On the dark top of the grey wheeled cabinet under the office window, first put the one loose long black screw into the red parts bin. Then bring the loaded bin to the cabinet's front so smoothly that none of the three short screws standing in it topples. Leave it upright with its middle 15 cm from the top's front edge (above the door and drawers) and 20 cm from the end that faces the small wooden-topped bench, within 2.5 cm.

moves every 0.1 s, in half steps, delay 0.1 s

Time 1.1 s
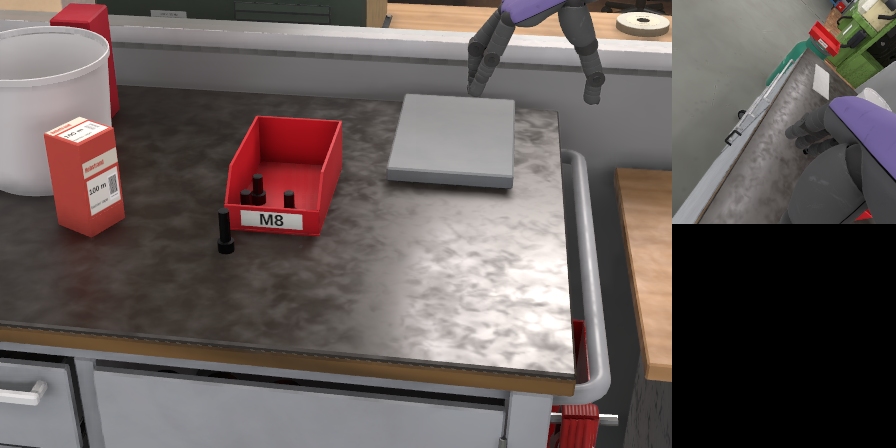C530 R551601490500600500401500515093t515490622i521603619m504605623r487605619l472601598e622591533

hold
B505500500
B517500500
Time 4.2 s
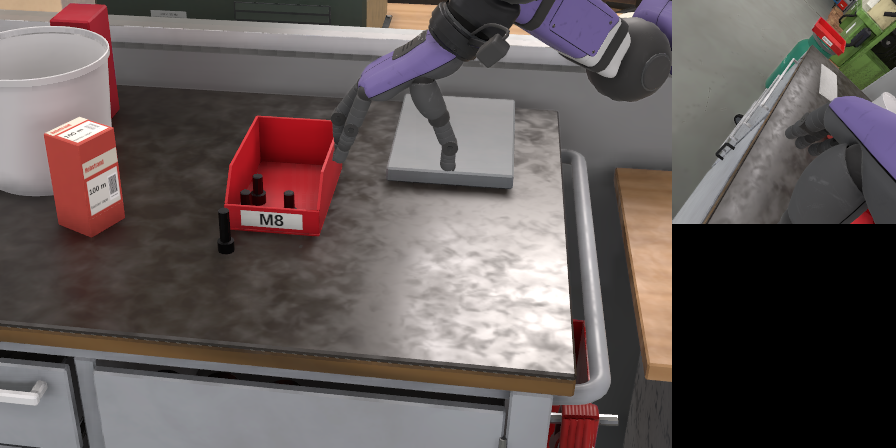C530 R517622495500600500401500515093t515490622i521603619m504605623r487605619l472602598e588612539

hold
R500504502500498498500t500508500i500493502m500492500r500492500l500494503
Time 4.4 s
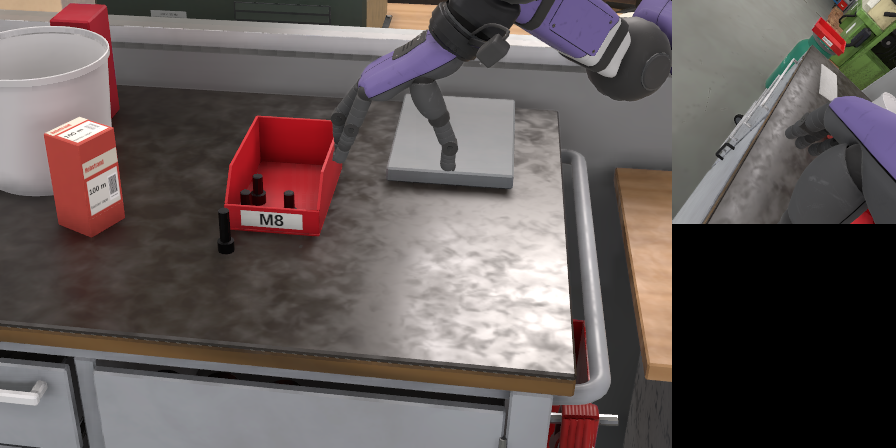C530 R517622495500600500401500515093t515490622i521603619m504605623r487605619l472602598e588612539

R499510504503494495500t500512500i500489503m500488500r500488500l500492504
R500520508506490491500t500511500m500488500r500489500l500493504
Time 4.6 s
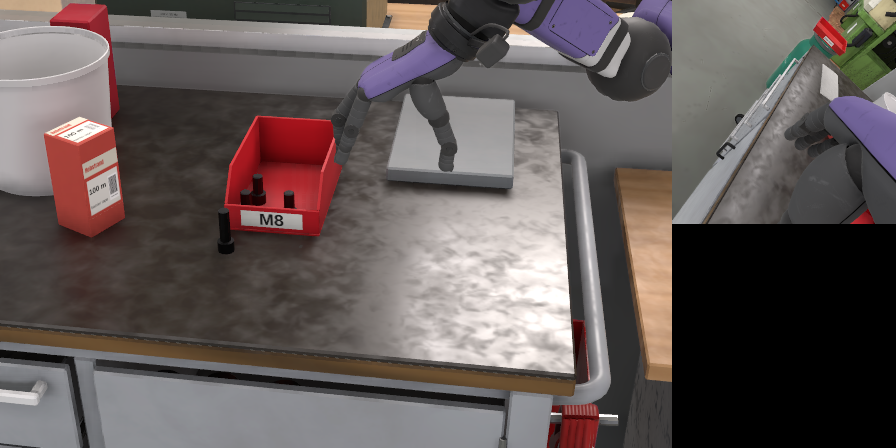C530 R517622495501600500401501514090t515495622i521600620m504601623r488601620l472598600e588612539

R500528510507484487500t500511500i500492502m500488500r500490499l501495503
R499538514507478483500t500511500i500489501m500488500r500489500l501493503
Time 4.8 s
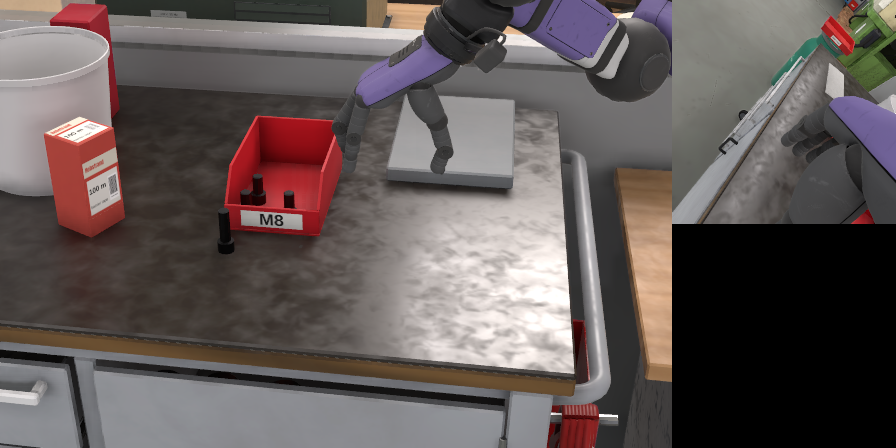C530 R517624496505600503401505510076t515502622i521593622m504593623r488593620l472594602e588612539

R497544516508474479500t500510500i500483501m500488500r500489500l501491503
R494548519506470479500t500507500m500489500r500488500l500490503
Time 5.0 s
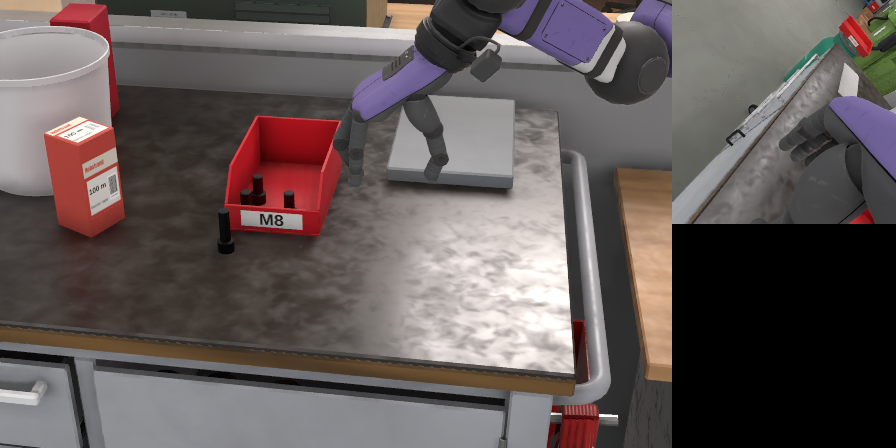C530 R517628498511599506401511502061t515509622i521586623m504585623r488586620l472589604e588614541

R490548520504468480500t500506500i500496500m500495500r500495500l500490503
R486550522503466484500t500505500i500498500m500496500r500495500l500497501
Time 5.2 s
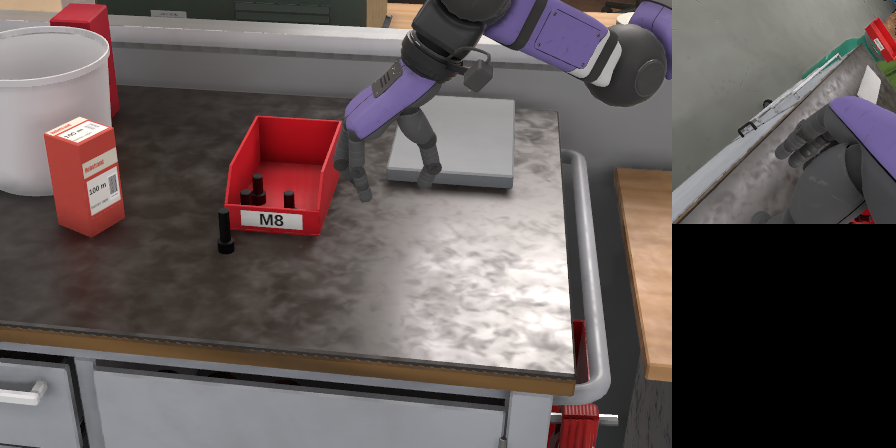C530 R516633500518598510402519492049t515513622i521577623m504578623r488579620l472583606e588615543

R480550520502464488500t500506500l500496501
R472552527499464494500t500502499i500493499m500496499
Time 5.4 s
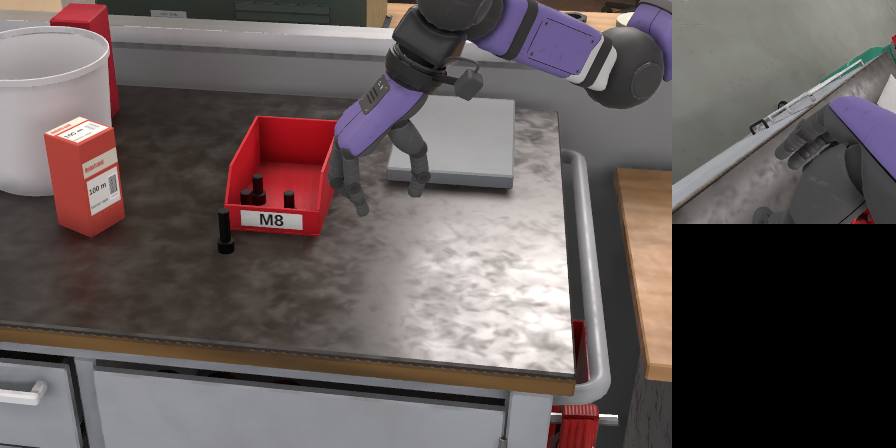C530 R515638502522597513405524480045t515517622i521577623m504576623r488577620l472580607e588617545

R465554532498464498500t500499500i500499500m500499500
R458552535497464504500t500502500i500498500m500499500
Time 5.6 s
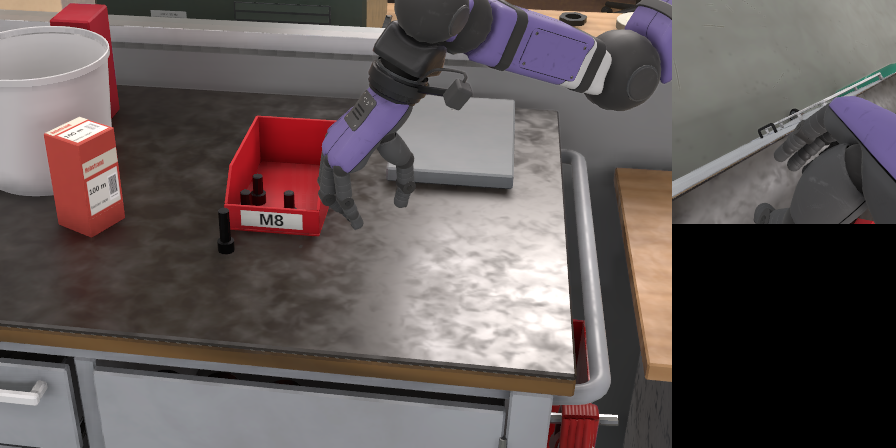C530 R512644505523596515409526468040t515519622i521573623m504574623r488576620l472578607e588619547

R456550536498468508500t500502500i500502500m500501500
R463540533500476510500
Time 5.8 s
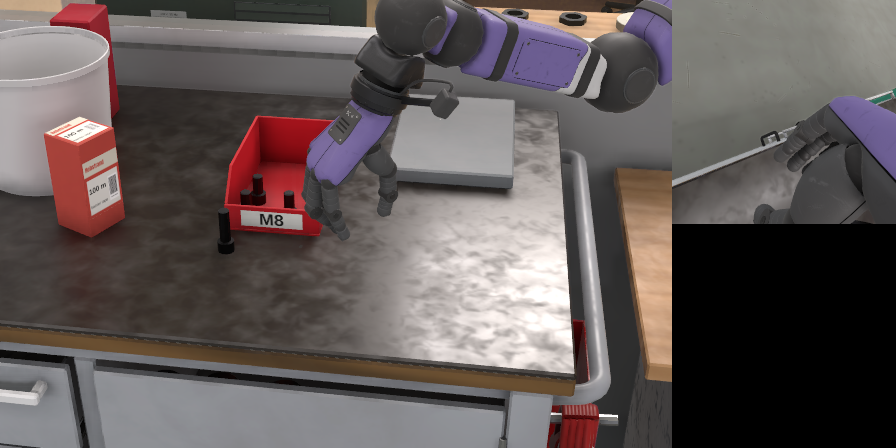C530 R507649509520597517413525457040t515519622i521573623m504574623r488576620l472577607e588620550

R470528529502484511500
R473520523500488510500
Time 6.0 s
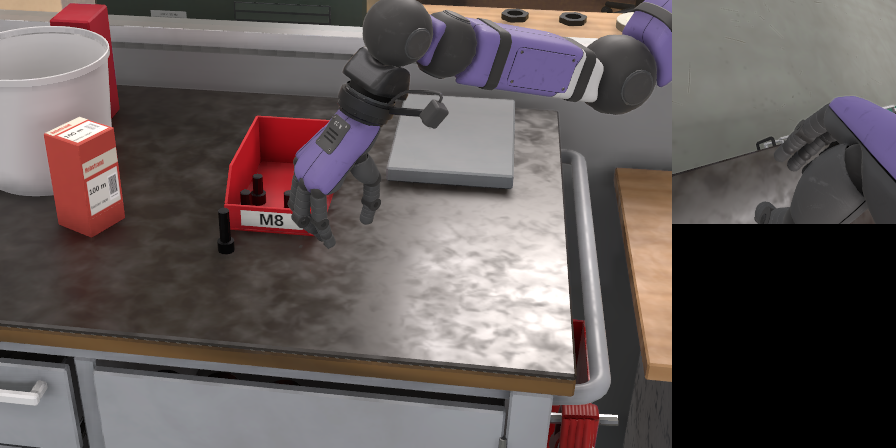C530 R503653512515597519416522451040t515520622i521574623m504575623r488576620l472577607e588622552

R475520524500490508500e507512505
R475520522502490509500e508512500
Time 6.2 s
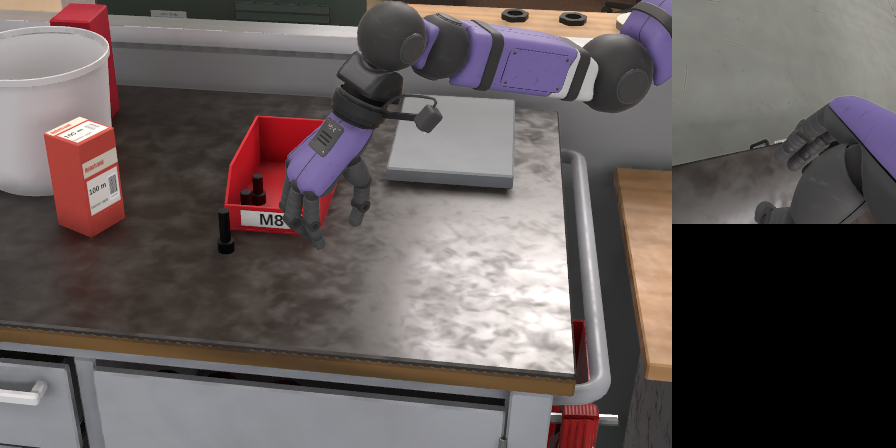C530 R501655514511598519417520447040t515520622i521575623m504575623r488576620l472577607e588622554

R472524527504488513500e507514504
R453530552508486520500
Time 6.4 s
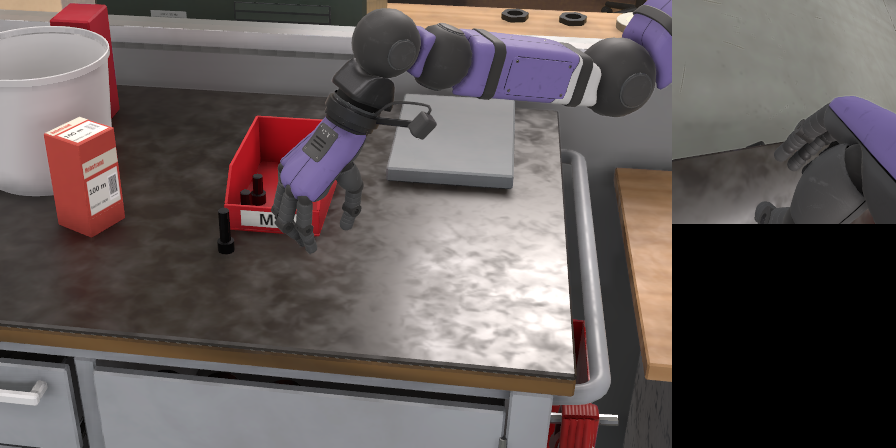C530 R499657515509598520418519445040t515520622i521575623m504575623r488576620l472577607e589624554

R442540566511484525500
R437540573515486527500
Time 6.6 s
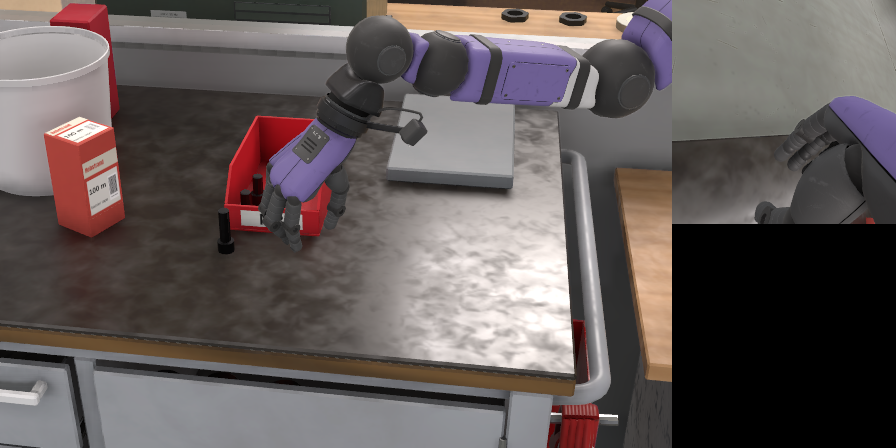C530 R492661522499597524421514441040t515520622i521575623m504575623r488576620l472577607e589625555

R437538579519490528500
R440532578521492529500
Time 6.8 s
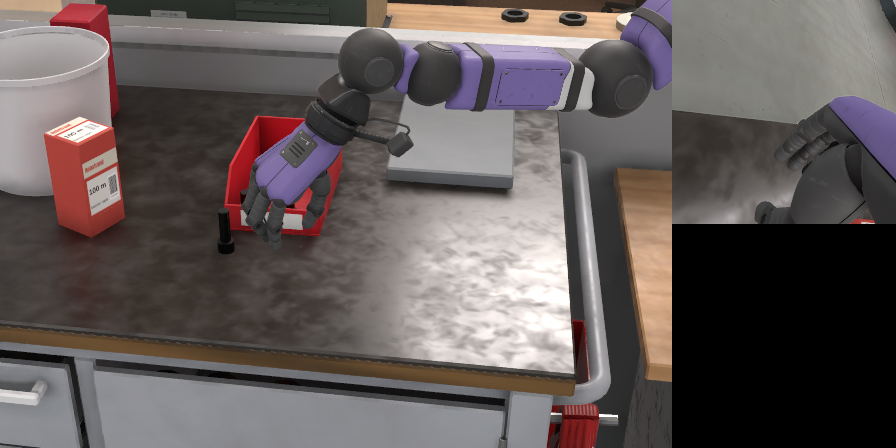C530 R486665530489595529422509438040t515520622i521575623m504575623r488576620l472577607e589626558

R441530580523494529500
R443528584523496529500
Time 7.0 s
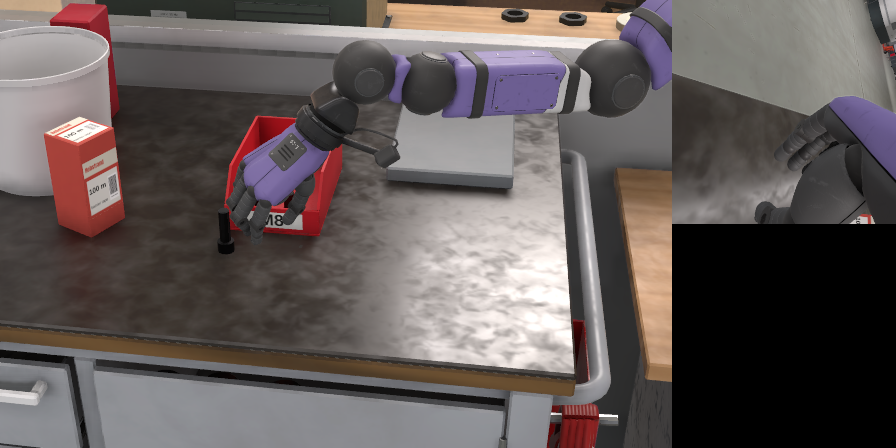C530 R479668539479591535423507436040t515520622i521575623m504575623r488576620l472577607e589626560

R448526577521498527500
R456522569518500524500
